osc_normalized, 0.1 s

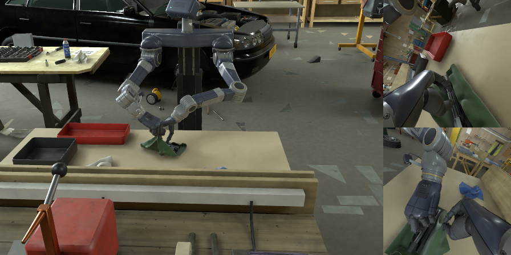R 605 -117 935, -26 7 -96, 27 96 0, 0, tips 15 40 123, 16 54 124, 7 45 63, -11 43 56, -22 42 51. L 547 -92 868, 31 -11 -94, 30 96 -2, 16, tips 15 -31 124, 24 -62 125, 6 -63 125, -10 -40 64, -22 -40 56. Base. Camera 2239 151 1744, -90 -5 -43, -6 100 -1

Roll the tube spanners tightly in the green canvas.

[0.012, -0.001, -0.004, -0.005, -0.029, 0.001, 1.00, 0.000, 0.000, 0.000, 0.000, 0.000, 0.000, 0.000, 0.000, 0.000, 0.000, 0.000, 0.000, 0.000, 0.000, 0.000, 0.003, -0.002, 0.001, 0.014, 0.018, 0.000, 0.51, -0.001, -0.008, 0.003, 0.004, 0.006, 0.004, 0.001, 0.008, 0.004, 0.000, 0.000, 0.000, 0.000, 0.002, 0.009, 0.000, 0.000, 0.000]
